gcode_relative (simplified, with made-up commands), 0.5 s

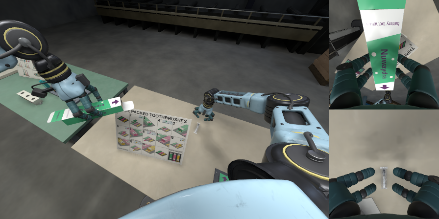R 466 -437 915, 0 0 -100, -75 -66 0, 31, tips 19 -24 109, 19 23 109, -19 24 109, -19 -23 109. L 449 120 1267, -6 -17 -98, 100 -4 -5, 46, tips 19 30 130, 19 -32 131, -19 -31 131, -19 31 131. Base. Head -20 50. Camera 126 -28 1566, 60 -22 -77, -34 -94 0

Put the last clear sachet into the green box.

T1 G91 G1 X-0.4 Y0.7 Z-34.9 A-0.2 B0.1 C0.2 S31.1
T2 G91 G1 X0.0 Y0.0 Z0.0 A0.0 B0.0 C0.0 S31.3
